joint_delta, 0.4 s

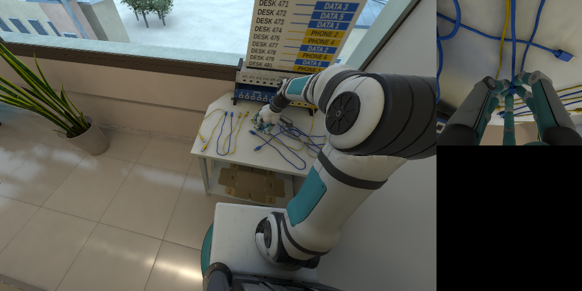R joints 4 12 111 15 51 -106, 564 18 46, 12 19 -97, -8 98 18, 17, tips 0 -10 146, 21 -5 145, 12 14 148, -13 18 144, -7 -1 147. Torso joints 479. Base. Camera 14 193 616, 58 5 -81, 9 -100 0

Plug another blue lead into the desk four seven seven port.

R478482535511533276485t500515491i482504490m483479484r511485491l524506482
